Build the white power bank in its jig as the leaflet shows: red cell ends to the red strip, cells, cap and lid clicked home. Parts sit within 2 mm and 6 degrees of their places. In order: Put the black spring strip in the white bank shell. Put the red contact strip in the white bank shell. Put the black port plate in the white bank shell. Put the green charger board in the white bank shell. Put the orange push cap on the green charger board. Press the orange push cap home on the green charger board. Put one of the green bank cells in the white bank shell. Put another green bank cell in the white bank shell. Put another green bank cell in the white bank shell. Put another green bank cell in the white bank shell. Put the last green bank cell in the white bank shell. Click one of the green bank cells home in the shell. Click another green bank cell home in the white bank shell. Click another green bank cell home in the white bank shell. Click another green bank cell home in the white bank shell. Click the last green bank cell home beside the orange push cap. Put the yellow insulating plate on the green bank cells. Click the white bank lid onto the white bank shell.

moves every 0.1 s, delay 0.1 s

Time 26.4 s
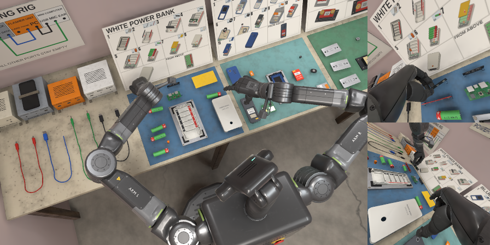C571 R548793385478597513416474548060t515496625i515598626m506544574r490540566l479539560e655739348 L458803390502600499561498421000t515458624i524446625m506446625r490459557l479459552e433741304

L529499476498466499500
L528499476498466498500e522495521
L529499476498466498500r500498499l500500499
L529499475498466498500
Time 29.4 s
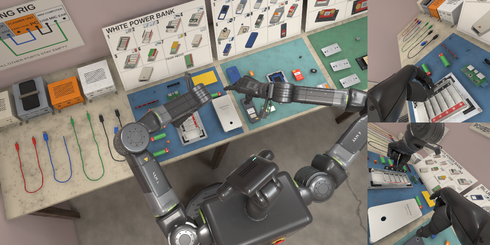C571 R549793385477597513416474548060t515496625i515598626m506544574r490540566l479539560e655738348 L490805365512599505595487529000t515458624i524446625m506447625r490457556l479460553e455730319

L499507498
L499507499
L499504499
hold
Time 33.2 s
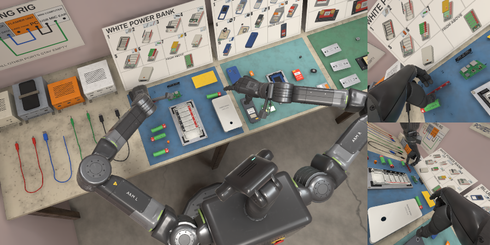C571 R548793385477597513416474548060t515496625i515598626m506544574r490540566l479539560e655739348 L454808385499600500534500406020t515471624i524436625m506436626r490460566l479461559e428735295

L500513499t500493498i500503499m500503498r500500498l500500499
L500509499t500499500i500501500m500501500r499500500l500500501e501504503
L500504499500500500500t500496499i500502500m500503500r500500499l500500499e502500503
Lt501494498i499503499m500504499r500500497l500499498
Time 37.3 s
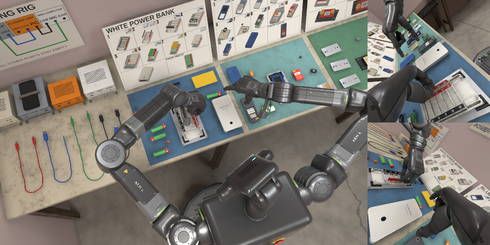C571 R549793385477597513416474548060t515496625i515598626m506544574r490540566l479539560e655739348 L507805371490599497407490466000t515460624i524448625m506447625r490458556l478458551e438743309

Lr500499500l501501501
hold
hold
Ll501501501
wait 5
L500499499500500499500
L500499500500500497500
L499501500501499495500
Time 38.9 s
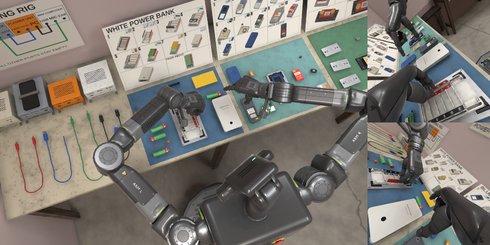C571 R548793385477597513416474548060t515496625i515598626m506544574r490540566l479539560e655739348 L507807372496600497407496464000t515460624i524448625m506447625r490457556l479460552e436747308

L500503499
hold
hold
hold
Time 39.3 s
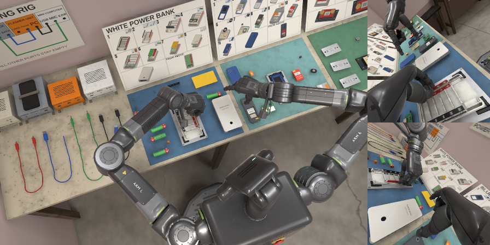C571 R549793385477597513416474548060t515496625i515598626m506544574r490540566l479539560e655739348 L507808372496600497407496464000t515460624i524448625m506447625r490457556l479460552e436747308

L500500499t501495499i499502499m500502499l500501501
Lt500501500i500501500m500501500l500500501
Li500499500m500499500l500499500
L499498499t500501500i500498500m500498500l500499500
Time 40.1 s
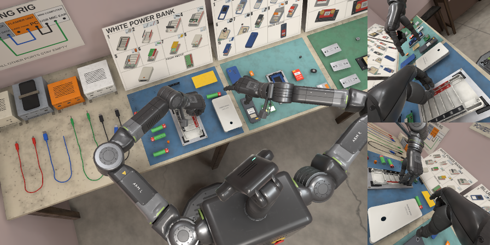C571 R549793385477597513416474548060t515496625i515598626m506544574r490540566l479539560e655739348 L507806372497600497407496463007t515465624i524443625m506442625r490457557l478460553e436746308

L494491508501489500500t500509500r500502507l501502503
L490495514501483500500m500494500l501502503e500489498
L486499519501475500500r500500504l501501503e500485497
L483499524501469499500r500500502e502482498
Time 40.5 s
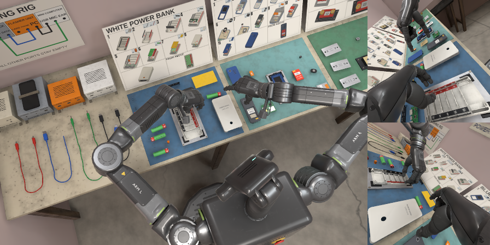C571 R549793385477597513416474548060t515496625i515598626m506544574r490540566l479539560e655739348 L503804377498600497418496443027t515474624i524432625m506432625r490459563l478462557e436742307

L482499526501465499500r500500502l501500502
L481498528501464500500
L481498529501463500500
L481499529502463500500l500499501
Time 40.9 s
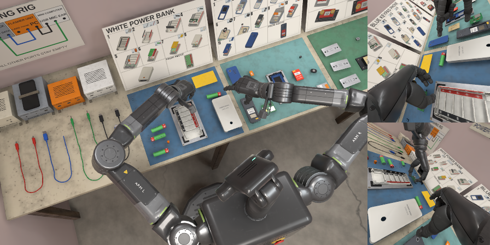C571 R548793385477597513416474548060t515496625i515598626m506544574r490540566l479539560e655739348 L496804389500600497455497411027t515474624i524432625m506432625r490459565l479462559e439734308

L481499529502463501500e521482512
L481499528501463501500e525486516
L482500528501464501500e526492517
L483502526501466501500e526500519
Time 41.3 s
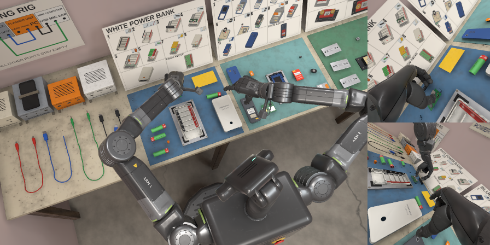C571 R549793385478597513416474548060t515496625i515598626m506544574r490540566l479539560e655739348 L488804401501600499504499400027t515474624i524432625m506432625r490459565l479461560e448729314

L486503521501472501500e524503518
L489506515501479501500
L493506509501487501500
L496503504501493501500e505508506
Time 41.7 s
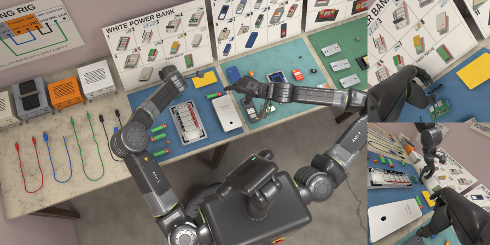C571 R549793385477597513416474548060t515496625i515598626m506544574r490540566l479539560e655739348 L483806408500600500536500407027t515474624i524432625m506432625r490459565l479461560e455731319

L498501500
hold
L500499499500500500500
hold
hold
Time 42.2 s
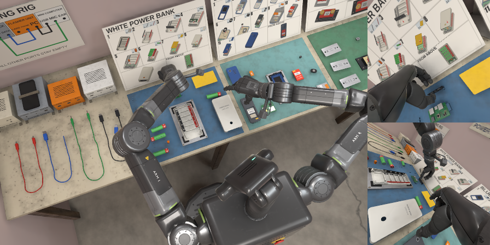C571 R549793385477597513416474548060t515496625i515598626m506544574r490540566l479539560e655739348 L483807409500600500537500407027t515474624i524432625m506432625r490459565l479461560e455732320

L499501499500501500500t500495500i500505500m500504500
L499504499500502500500
L499510498500502499500i500505500m500504500
L500514498t500499500i500501500m500501500
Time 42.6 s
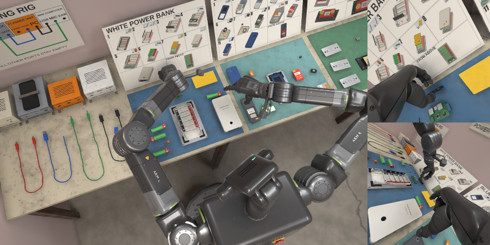C571 R549793385477597513416474548060t515496625i515598626m506544574r490540566l479539560e655739348 L483808409500600500535500406019t515470624i524436625m506435625r490459565l479461560e455733320

L500512499500501500500t501495499i500503499m500502499r500500499l500500499
L500508499t500501500i500501500m501500500r500500501l500501500
Lt501497499i500503499m500502499r500501500l500500499
Lt500501501i500500501m500501501r500500501l500500501
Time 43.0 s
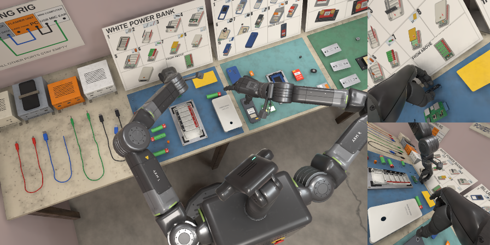C571 R549793385477597513416474548060t515496625i515598626m506544574r490540566l479539560e655739348 L483813408500600500534500406016t515468624i524439625m507437625r490460566l478461559e455736320

Lt500499500i499500500m499500500l501500500
Lt500495499i499502500m500502500r500500499l501500499
Lt500501500i500499500m500501500r500501500l501500500
Lt500501500i501499500r500501500
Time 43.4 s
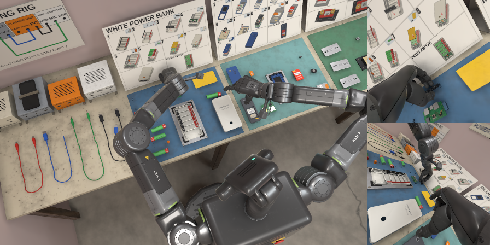C571 R549793385477597513416474548060t515496625i515598626m506544574r490540566l479539560e655739348 L483813408500600500534500406013t515467624i523439625m506438625r490460566l479461559e455736320

Lt500501501i501502500m500501500r500500501l500500501
Lt500497500i500505500m500504500
Lt500496500
Lt500496500i500505500m500504500
Lt500497500i500505500m500504500
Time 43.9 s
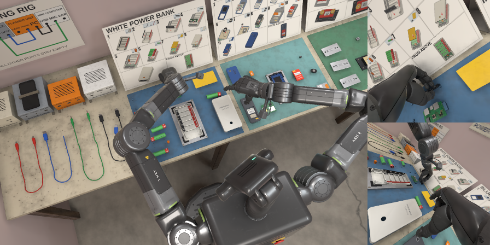C571 R549793385477597513416474548060t515496625i515598626m506544574r490540566l479539560e655739348 L483813408500600500534500406007t515464624i523443625m506442625r490460566l479461560e455736320

Lt500497500i500505500m500504500
Lt500496500i500504500m500504500
Li500502500m500505500
Lt500498499i499502499m500500499
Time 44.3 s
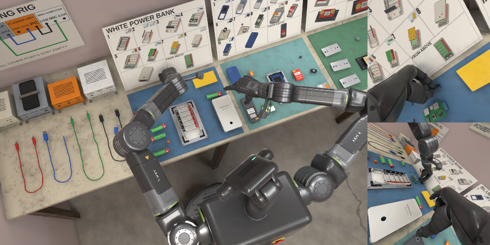C571 R549793385477597513416474548060t515496625i515598626m506544574r490540566l479539560e655739348 L483813408500600500534500406000t515462624i524447626m506446625r490460566l479461560e455736320

Lt500494498i499504498m500501499r500500498l500500498
Lt501490496i498506497m500503497r500500497l501500497
hold
Lt501490497i498507498m500504498r500500497l501499497
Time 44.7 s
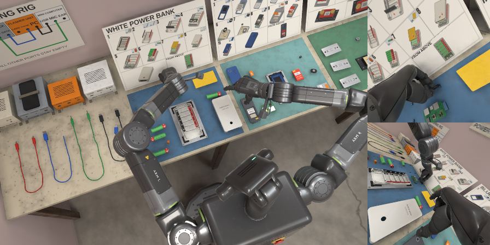C571 R549793385477597513416474548060t515496625i515598626m506544574r490540566l479539560e655739348 L483813409500600500534500406000t515460624i524448625m506447624r490460564l479461558e455736320

L499497499t501491497r500500497
L499493499l500500498
L500486498r500500497l500500498
L501480495
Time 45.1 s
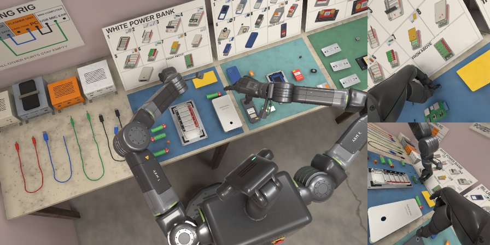C571 R549793385477597513416474548060t515496625i515598626m506544574r490540566l479539560e655739348 L483811409500600500534500406000t515460624i523448626m507447624r490460561l479460555e455735320

L503478489r500499497l500499498e497483492
L505480481
L510486470501500500500
L514494460r500499498l500499498
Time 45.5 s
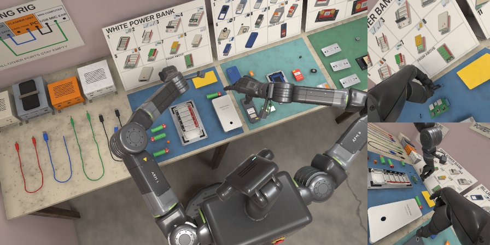C571 R549793385477597513416474548060t515496625i515598626m506544574r490540566l479539560e655738348 L485803403500600500534500406000t515460624i523448626m507447624r490459558l479459553e452728316

L516498452501500500500e488484484
L517499448e490483484
L519499446501500501500r499499499e494485487
L520498445e495486488
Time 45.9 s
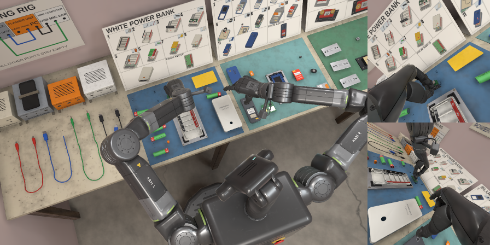C571 R548793385477597513416474548060t515496625i515598626m506544574r490540566l479539560e655739348 L493803382499600503534503406000t515460624i523448626m507447624r490459556l478459551e448721309

L520500445e497487490
L519500446500500500500e499488492
L518501448501500500500
L517501452
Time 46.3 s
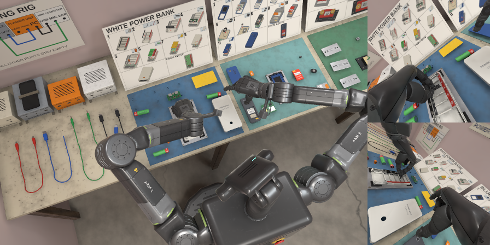C571 R549793385477597513416474548060t515496625i515598626m506544574r490540566l479539560e655739348 L500803363499600504534504406000t515460624i523448626m507447624r490458556l478458551e447716306

L514503460
L510504471e509497504
L507504481e507498504
L503502490500500501500
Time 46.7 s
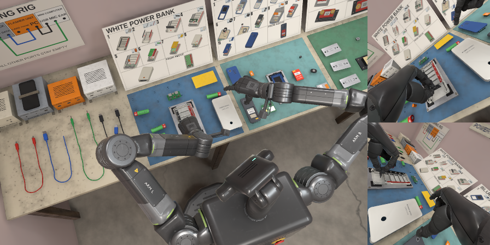C571 R549793385477597513416474548060t515496625i515598626m506544574r490540566l479539560e655739348 L505804348499600505534505406000t515460624i523448626m507447624r490458556l478458551e449715307

hold
L500500498
hold
hold
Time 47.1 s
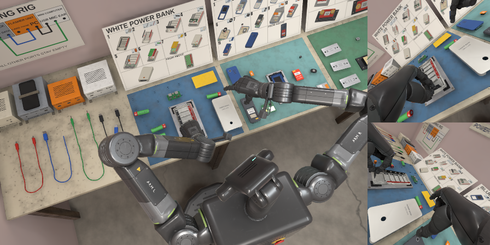C571 R549793385477597513416474548060t515496625i515598626m506544574r490540566l479539560e655739348 L506805347498600505534505406000t515460624i523448626m507447624r490458556l478458551e450716308

hold
Lm499503499r500499500l501501501
hold
hold
Ll501501501
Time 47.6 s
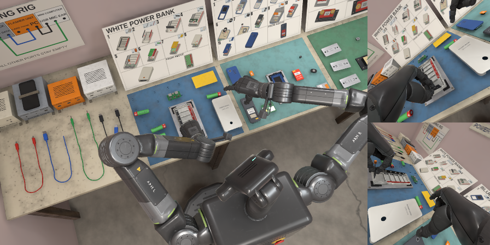C571 R549793385477597513416474548060t515496625i515598626m506544574r490540566l479539560e655739348 L506805347498600505534505406000t515460624i523449626m506446625r490457556l479459552e450716308

Lm500504498
Ll501501501
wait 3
L499499499501499500500
L499499499501498500500
L500499499502495500500
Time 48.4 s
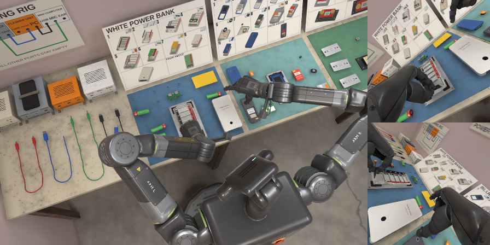C571 R549793385477597513416474548060t515496625i515598626m506544574r490540566l479539560e655739348 L506805347498600505535506406000t515460624i523449626m506447625r490457557l479460552e450716308

L500500499504493500500
L500502499503494500500
L500506499502497500500
L499508499501498500500
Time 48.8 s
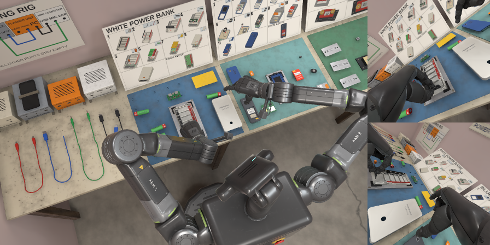C571 R549793385477597513416474548060t515496625i515598626m506544574r490540566l479539560e655739348 L506806348497600509542509410000t515460624i523449626m506447625r490457557l479460552e452717311

L499510499
L500507499
L500504499
L499501499
